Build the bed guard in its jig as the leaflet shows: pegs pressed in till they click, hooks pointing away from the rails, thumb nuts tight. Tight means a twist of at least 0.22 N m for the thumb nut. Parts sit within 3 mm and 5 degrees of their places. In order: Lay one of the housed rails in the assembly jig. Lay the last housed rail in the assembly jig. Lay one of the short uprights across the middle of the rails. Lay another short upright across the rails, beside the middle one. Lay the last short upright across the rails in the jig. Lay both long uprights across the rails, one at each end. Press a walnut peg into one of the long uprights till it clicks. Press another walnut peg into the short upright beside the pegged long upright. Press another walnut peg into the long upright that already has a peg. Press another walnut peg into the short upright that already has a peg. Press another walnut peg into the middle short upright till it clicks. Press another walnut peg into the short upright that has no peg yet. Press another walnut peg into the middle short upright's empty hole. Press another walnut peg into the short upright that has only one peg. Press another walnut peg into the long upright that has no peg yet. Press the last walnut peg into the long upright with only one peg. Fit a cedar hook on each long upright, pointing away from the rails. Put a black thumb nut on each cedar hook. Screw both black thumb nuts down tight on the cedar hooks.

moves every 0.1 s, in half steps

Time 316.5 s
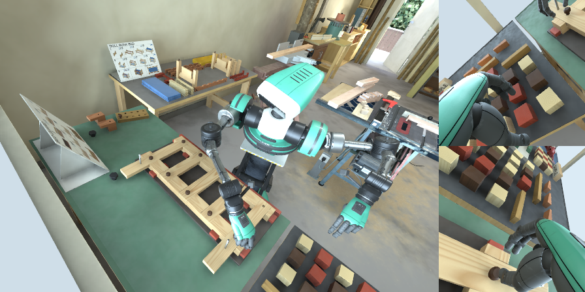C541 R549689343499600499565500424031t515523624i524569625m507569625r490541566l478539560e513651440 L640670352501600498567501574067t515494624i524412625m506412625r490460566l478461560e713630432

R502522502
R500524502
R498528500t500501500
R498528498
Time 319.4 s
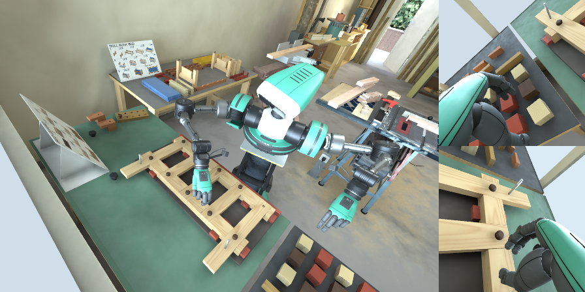C541 R510688385499600498520499402031t515523624i524569625m507569625r490541566l478539560e476649489 L631670356501600497568501573067t515494624i524412625m506412625r490460566l478461560e712632428

R420500585502530500500
R420500585502530500500
R418500585502530500500
R418500587502528500500
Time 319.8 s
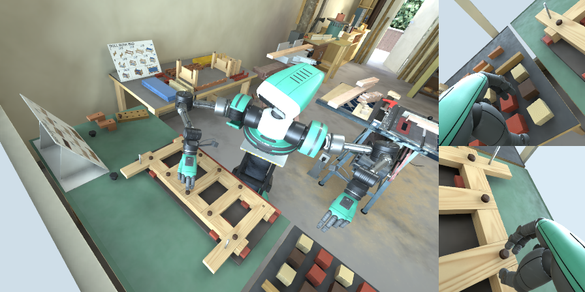C541 R493688403499600499499499400031t515523624i524569625m507569625r490541566l478539560e474649510 L631670356501600497568501573067t515494624i524412625m506412625r490460566l478461560e712633428

R420500587500528500500
R420500585500530500500
R420500585502530500500
R420500585502530500500
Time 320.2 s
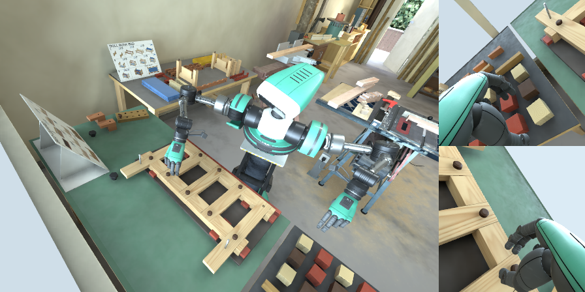C541 R477688420499600499478498402031t515523624i524569625m507569625r490541566l478539560e478649529 L631670357501600497568501573067t515494624i524412625m506412625r490460566l478461560e712633428

R422500585502528500500
R422500585500528500500
R420498585500530500500e533504561
R420500585502530500500
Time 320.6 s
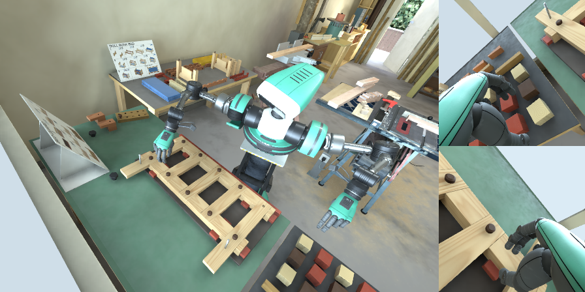C541 R461688438499600499458498409031t515523624i524569625m507569625r490541566l478539560e485649544 L631670356501600497568501573067t515494624i524412625m506412625r490460566l478461560e712633428

R422500583502530500500
R422502585502530500500
R420500585500530500500
R420500585500528500500e527504531
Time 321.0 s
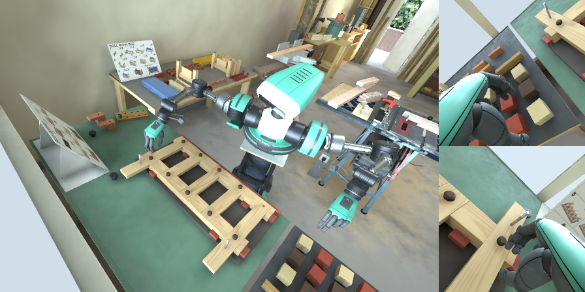C541 R447688453499600499442499418031t515523624i524569625m507569625r490541566l478539560e492649553 L631670356501600497568501573067t515494624i524412625m506412625r490460566l478461560e712633428

R422502585500528500500e523506525
R422502585502530500500e519504521
R422502585502530500500
R422502585500530500500
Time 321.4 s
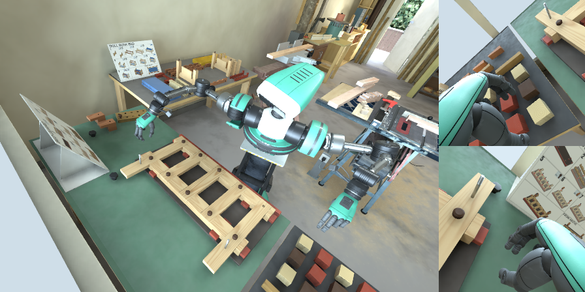C541 R431688471499600500427499432031t515523624i524569625m507569625r490541566l478539560e496650557 L631670356501600497568501573067t515494624i524412625m506412625r490460566l478461560e712632428

R420502585500530502500
R420502585502530502500
R420502585502528502500e498504498
R422502583500528502500
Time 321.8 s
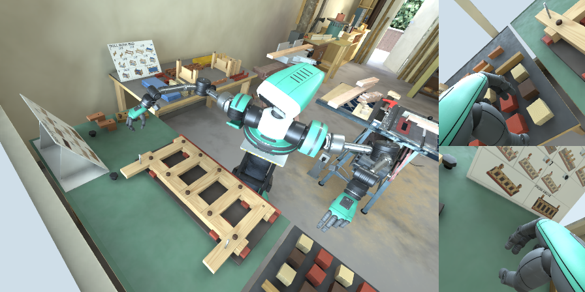C541 R414689488499600500414499449031t515523624i524569625m507569625r490541566l478539560e497649558 L631670356501600497568501573067t515494624i524412625m506412625r490460566l478461560e712632428

R422502583500530500500
R422500583502530500500
R422500585502530502500
R420502583500530502500
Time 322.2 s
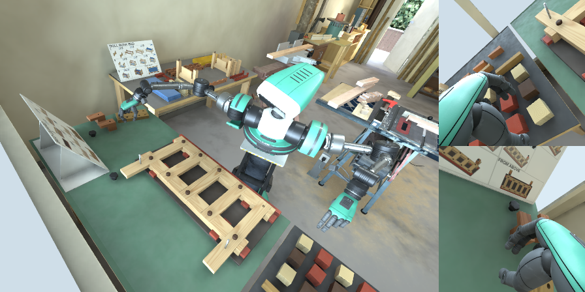C541 R396690508500600500405500470031t515523624i524569625m507569625r490541566l478539560e494649555 L631670356501600497568501573067t515494624i524412625m506412625r490460566l478461560e712632428

R420502583500530502500
R425500579500528502500
R431500573502526502500
R446500556502520502500
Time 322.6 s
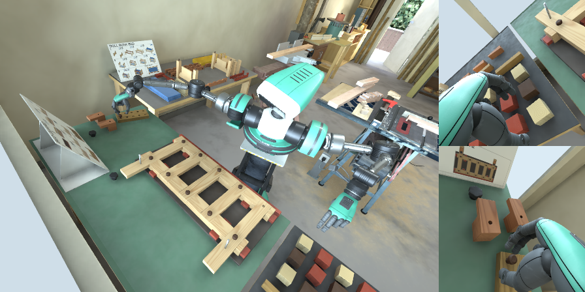C541 R381690524500600499401500490031t515523624i524569625m507569625r490541566l478539560e487649547 L631670357501600497568501573067t515494624i524412625m506412625r490460566l478461560e712632428

R464500537502514502500
R483500517
R494500506
hold
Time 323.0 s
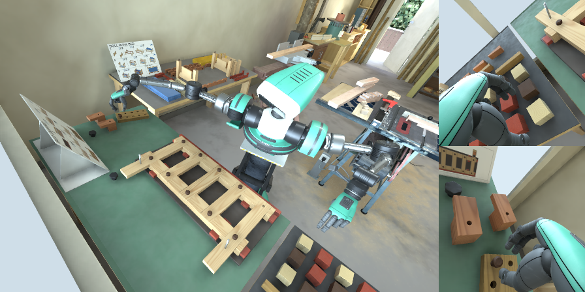C541 R376690529499600500400499496031t515523624i524569625m507569625r490541566l478539560e484649542 L631670356501600497568501573067t515494624i524412625m506412625r490460566l478461560e712632428

hold
hold
hold
R498512500
R498526500
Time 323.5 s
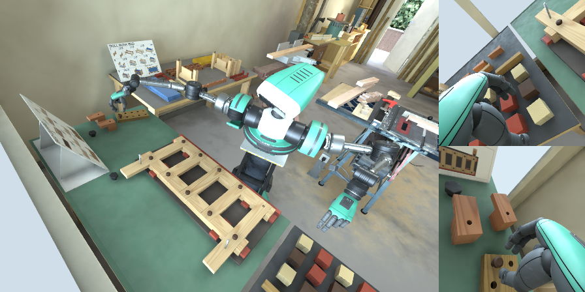C541 R376692529499600500400499496031t515523624i524569625m507569625r490541566l478539560e484649542 L631670356501600497568501573067t515494624i524412625m506412625r490460566l478461560e712632428

R498538500
R500542500
R500534500
R500524500
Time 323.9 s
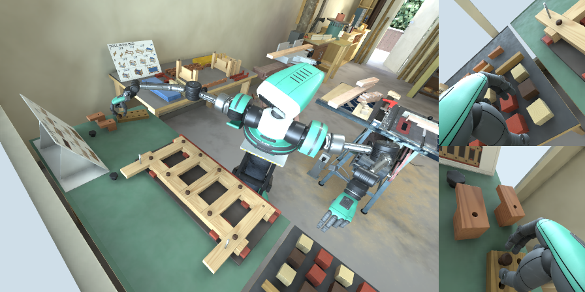C541 R376700529499600500400499496031t515523624i524569625m507569625r490541566l478539560e484649542 L631670357501600497568501573067t515494624i524412625m506412625r490460566l478461560e712632428

R500512500
hold
hold
Rt500502500i500497500m500497500
Rt500508500i500491500m500492500
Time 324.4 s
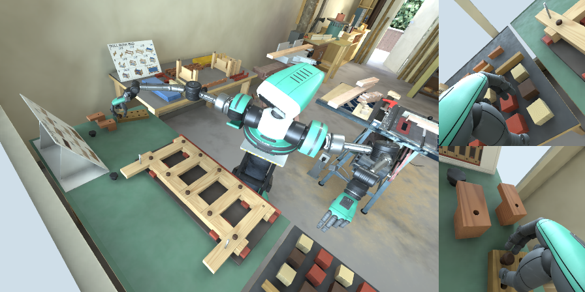C541 R376701529499600500400499496028t515524624i524568626m507568625r490541566l478539560e484650542 L631670356501600497568501573067t515494624i524412625m506412625r490460566l478461560e712632428

Rt500511500i500488500m500489500
Rt500510500i500494500m500495500
Rt500501500i500495500m500495500
Rt500503499i499497499m499498499l501500499
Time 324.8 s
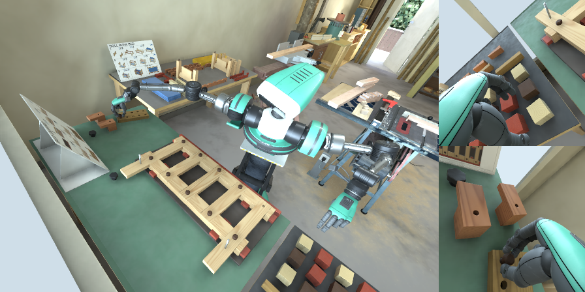C541 R376701529499600500400499496015t515530625i524560626m507561626r490541566l478539560e484650542 L631670356501600497568501573067t515494624i524412625m506412625r490460566l478461560e712632428

Rt501508497i499494498m499495498r500500497l501500497
Rt501514495i499494497m499495497
Rr500500497l501500497
Rt501514496i499492498m500493497r500500497l501500497
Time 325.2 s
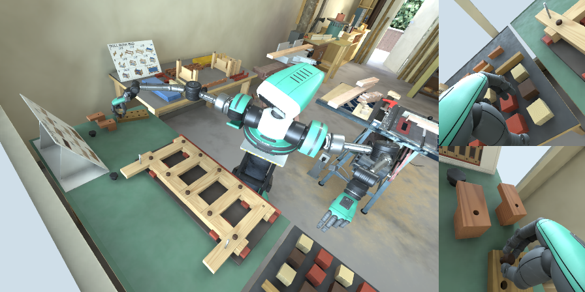C541 R376701529499600500400499496013t515532624i524560625m506560625r490540563l479539557e484650542 L631670356501600497568501573067t515494624i524412625m506412625r490460566l478461560e712632428

hold
Rr500500497l500500498
Ri498492497r500500497l500500498
hold
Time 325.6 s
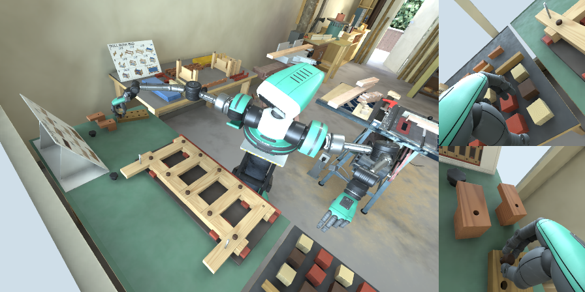C541 R376701529499600500400499496013t515532624i524559626m506560625r490540559l479539554e484650542 L631670356501600497568501573067t515494624i524412625m506412625r490460566l478461560e712632428

Rr500501497l500501498
R500498500 L502500498
R500492500 L512500493
R500484500 L527500487
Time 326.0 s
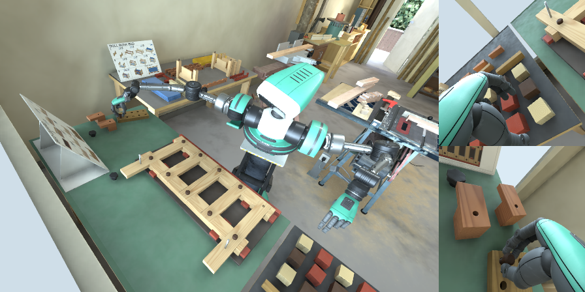C541 R376700529499600500400499496013t515532624i524559625m506560625r490541557l479540552e484650542 L632670356501600497568501573067t515494624i524412625m506412625r490460566l478461560e712632428

R504468494r500501499l500501499 L549498476
R511456484 L567498467
R524456463500496500500e511500520 L576500461
R536464441500492500500r499501499l500501499e517504527 L576500461
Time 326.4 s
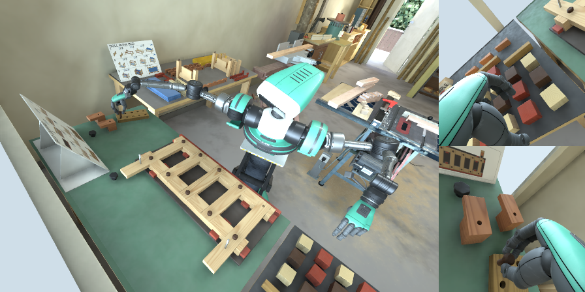C541 R379692524499600500400499494013t515532624i524559625m506560625r490542556l478541551e485649544 L646670349501600498568501573067t515494624i524412625m506412625r490460566l478461560e713630433

R547474418500490500500 L559500468
R554482406500488498500 L539500480
R558486400500488498500 L518500491
R560488400500488498500
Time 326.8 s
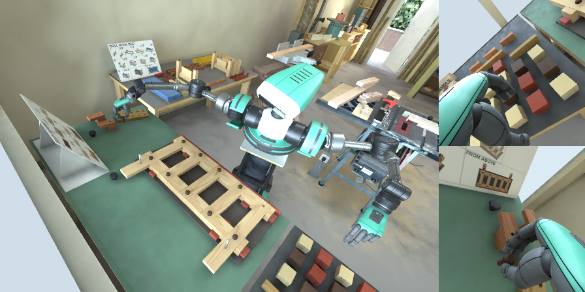C541 R388688508499600500401499487013t515532624i524559625m506560625r490542556l478542550e488649549 L653670345501600498568501573067t515494624i524412625m506412625r490460566l478461560e714631434

R562488402500488498500
R564486401498486498500
R564486401498486500500
R564486403498488500500
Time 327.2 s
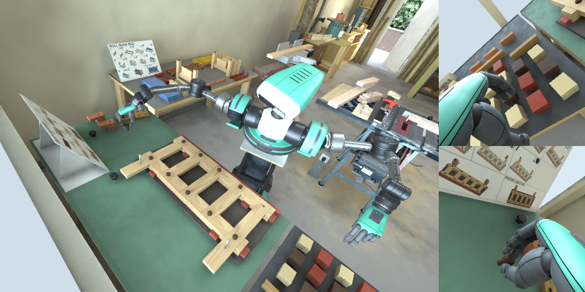C541 R403685485498600500403498478013t515532624i524559625m506560625r490542556l478542550e489648549 L653670345501600498568501573067t515494624i524412625m506412625r490460566l478461560e714631434

R564486405500488498500e487508483
R566486405500486498500
R568484407500486498500
R572486409500488498500
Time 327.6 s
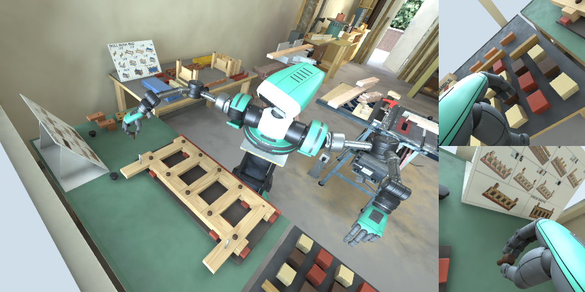C541 R417682466499600500405499469013t515532624i524559625m506560625r490542556l478542550e486649545 L653670345501600498568501573067t515494624i524412625m506412625r490460566l478461560e714630434

R574484409500488500500
R576484411500486500500
R578486415500486498500
R578486417500486498500
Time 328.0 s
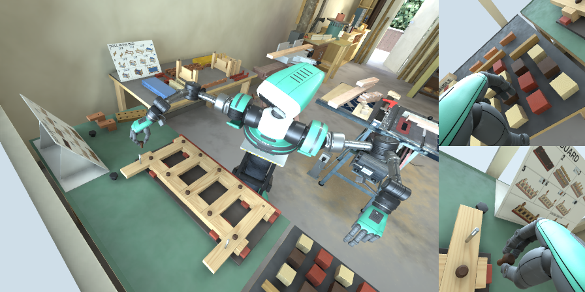C541 R433679448499600500408499460013t515532624i524559625m506560625r490542556l478542550e482648538 L653670345501600498568501573067t515494624i524412625m506412625r490460566l478461560e714630434

R581490419500486500500
R585494421500486500500
R587498424500486500500
R589502426500486498500
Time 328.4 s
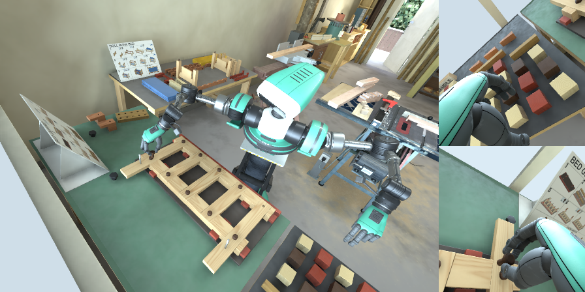C541 R450678431499600500413499451013t515532624i524559625m506560625r490542556l478542550e478648528 L653670345501600498568501573067t515494624i524412625m506412625r490460566l478461560e714630434

R593504430500486498500
R597504434498486500500
R599504438498486500500
R600504442500484500500e491496438
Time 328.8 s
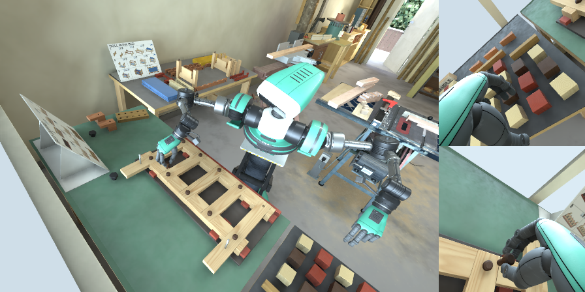C541 R470679418499600500418499443013t515532624i524559625m506560625r490542556l478542550e475649516 L653670345501600498568501573067t515494624i524412625m506412625r490460566l478461560e714630434

R602504446500484500500e493494436
R602504448500486500500e497496428
R606506452500486498500e501500424
R608504456500486498500e505498422
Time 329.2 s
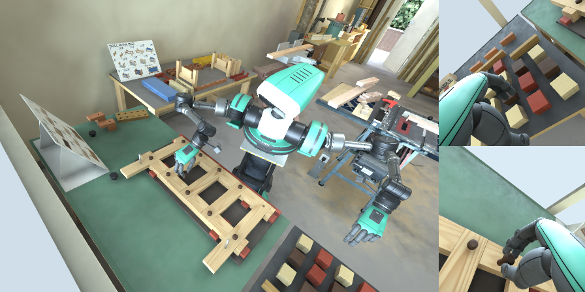C541 R491680408499600500424499435013t515532624i524559625m506560625r490542556l478542550e474648502 L653670345501600498568501573067t515494624i524412625m506412625r490460566l478461560e714630434

R610506463500486498500e509498422
R610504465500486500500e513498420
R611504467500486500500e519494417
R613504469500486500500
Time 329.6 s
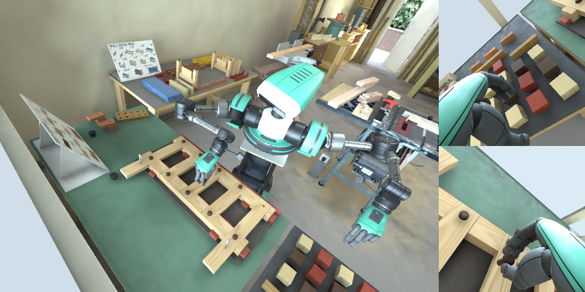C541 R511682401499600500430499428013t515532624i524559625m506560625r490542556l478542550e477648486 L653670345501600498568501573067t515494624i524412625m506412625r490460566l478461560e714630434

R613504473500486500500
R613504477500486498500
R615504479500486498500
R615504481500486500500e549494418
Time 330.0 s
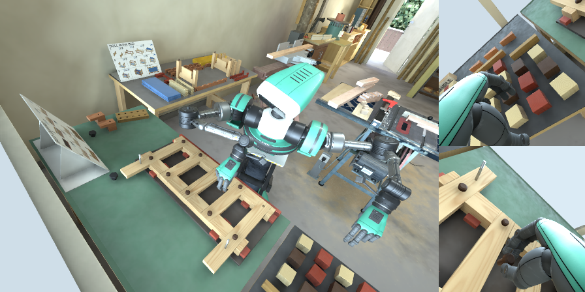C541 R538683395499600500438500421013t515532624i524559625m506560625r490542556l478542550e485648468 L653670345501600498568501573067t515494624i524412625m506412625r490460566l478461560e714631434

R615504483498486500500e555490422
R615504485498486500500e563492425
R617504485500486498500t500514496i498492497m500494498r500501500e567480431
R615504487500486500500e571470437
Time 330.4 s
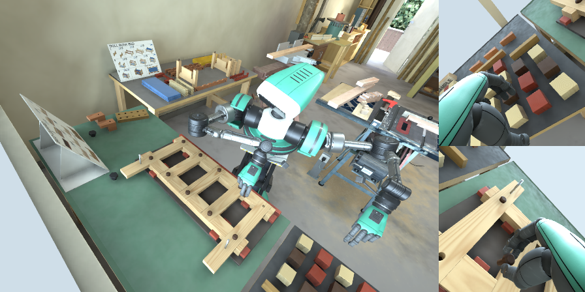C541 R561684392499600500446499416013t515531624i524559625m506560625r490543556l478542550e497645452 L653670345501600498568501573067t515494624i524412625m506412625r490460566l478461560e714630434

R609506488500486500500e570472445
R596508490498488500500e568468455
R570510493500492498500e551474470
R542508496500496498500
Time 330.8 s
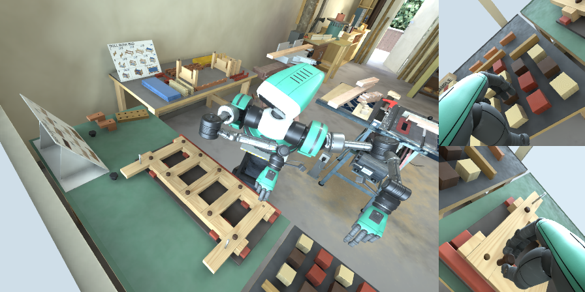C541 R578685390498600500452499412013t514531624i524558625m506560625r490543556l478542550e511639443 L653670345501600498568501573067t515494624i524412625m506412625r490460566l478461560e714631434

R518504499
hold
R500500500
hold
R502500498
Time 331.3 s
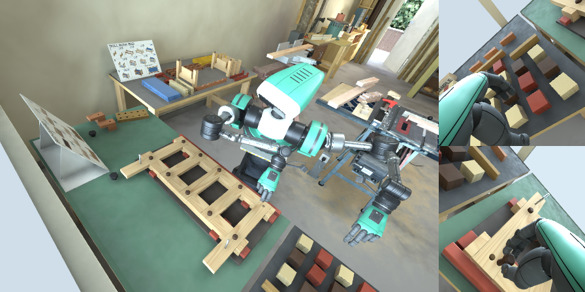C541 R581686390499600500453500412013t514531624i524558625m506560625r490543556l478542550e513639442 L653670345501600498568501573067t515494624i524412625m506412625r490460566l478461560e714631434

R506504490504500500500
R511510482506500500500
R511512482506500500500
R509510486506500500500
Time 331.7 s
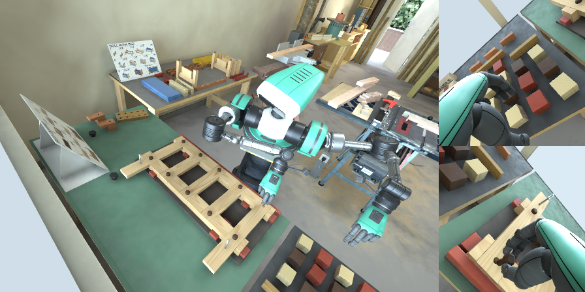C541 R582688387499600503453502412013t514531624i524558625m506560625r490543556l478542550e515640440 L653670345501600498568501573067t515494624i524412625m506412625r490460566l478461560e714631434

R502508494
R498510498
R498512500
R500514498
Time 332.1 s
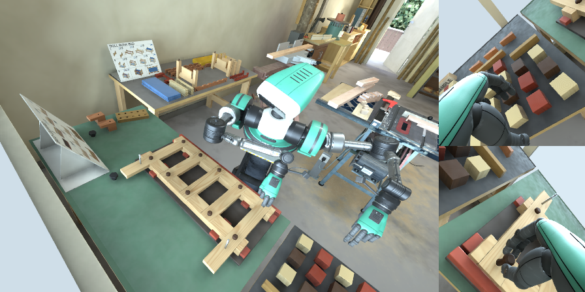C541 R582690386499600505453504412013t514531624i524558625m506560625r490543556l478542550e516641440 L653670345501600498568501573067t515494624i524412625m506412625r490460566l478461560e714631434

Rt502514496m500493497
hold
hold
hold
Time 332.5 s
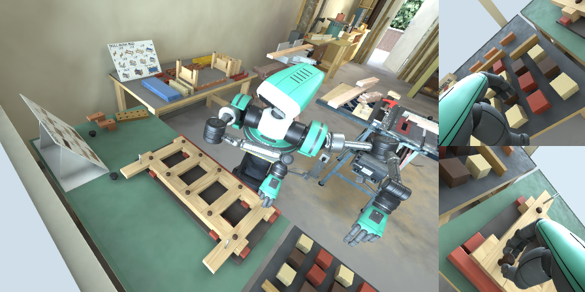C541 R583691386499600505453504412013t515531624i524558625m507560625r490543556l478542550e516642440 L653670345501600498568501573067t515494624i524412625m506412625r490460566l478461560e714631434

hold
R500506500t503523492i497488496m499489495r500500501l501500501
R500510500t503522492i498489496m499490495l500500501
R500508500t501507498i499496499m500497499r500499500
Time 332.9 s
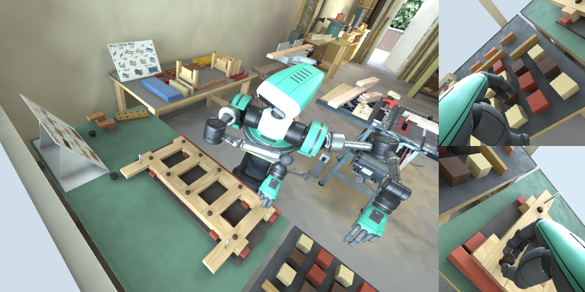C541 R583692386499600505453504412012t515532624i524559626m506560625r490543557l478542551e516642439 L653670345501600498568501573067t515494624i524412625m506412625r490460566l478461560e714631434

Rt500499500i501500500m500501500r500500499l500500499
R500502502t500498500i500501500m500502500l500500499
Rt500498500i500502500m500502500
Rt500498500i500503500m500503500
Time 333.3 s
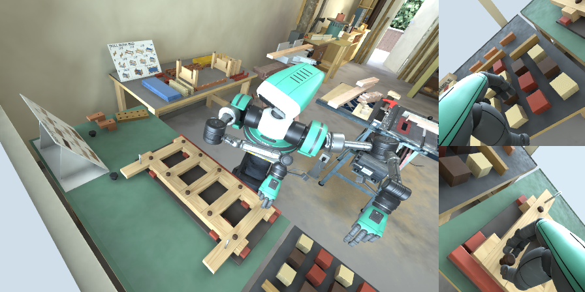C541 R583693386499600505453504412017t515529624i524561626m506562625r490543556l478542550e516643439 L653670345501600498568501573067t515494624i524412625m506412625r490460566l478461560e714631434

R500500500t500498500
Rr500500501
R500498500i500504500m500503500r500497503l500500501
R500488500t500496500i500507499m500506500r500498506l501498505
R498476498r500499504l502497505
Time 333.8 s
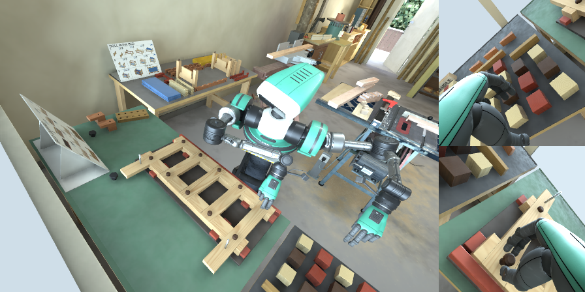C541 R583692386499600505453504412024t515527624i524566625m506566625r490541559l478541552e516642439 L653670345501600498568501573067t515494624i524412625m506412625r490460566l478461560e714631434

R490474490496500500500r500500506l501498506
R483482481492500500500l500500503
R481496479492500500500r500499504l500500503
R485508481494500500500r500500502e490498506
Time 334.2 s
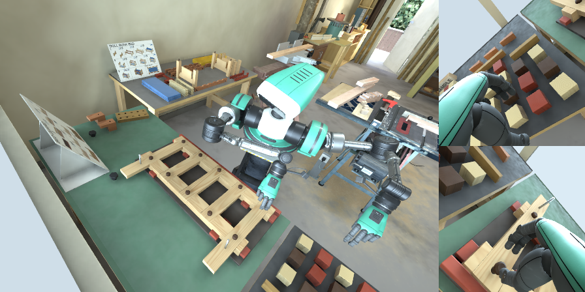C541 R580688383499600501453501412031t515524624i524569625m507570625r490541564l478539557e515641441 L653670345501600498568501573067t515494624i524412625m506412625r490460566l478461560e714631434

R492518490
R498526496l500500501
R498532500t501502500
R498532500
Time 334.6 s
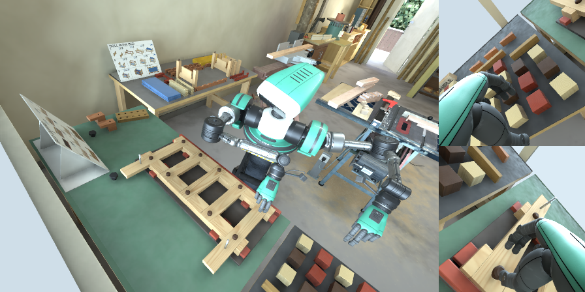C541 R579691382500600500453499412035t513520624i524569625m507570625r490540566l478539559e514642441 L653670346501600497568501573067t515494624i524412625m506412625r490460566l478461560e714630434

R498534498
R498530498t503506500
R498522498t503507500
Rt504508500i499500501
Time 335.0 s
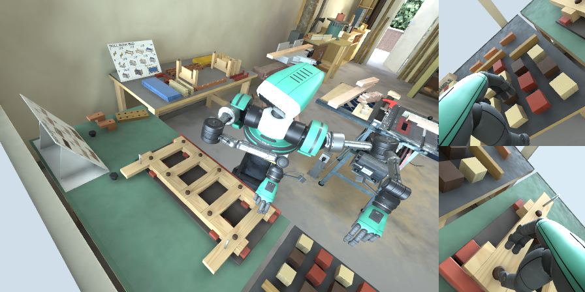C541 R579694382500600500453500412035t513520624i524569625m507570625r490540566l478539559e514644441 L653670346501600497568501573067t515494624i524412625m506412625r490460566l478461560e714631434

Rt504509500
Rt504509500
Rt504509500
R498512496t505510499
R496504498t505510499
R490488502t505511499
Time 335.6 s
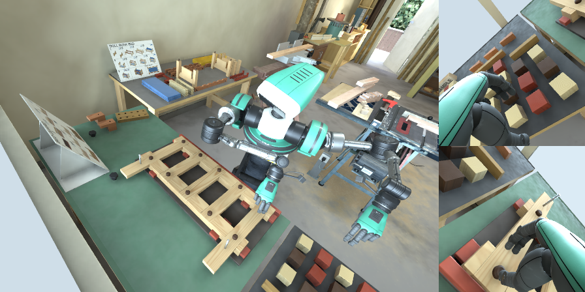C541 R579694382500600501453501412034t514521625i523569626m507570625r490540566l478539559e514644441 L653670346501600498568501573067t515494624i524412625m506412625r490460566l478461560e714631434

R482472511
R465470531e463480524
R448478550t498497500e444484538
R433488563t497493500e432490551
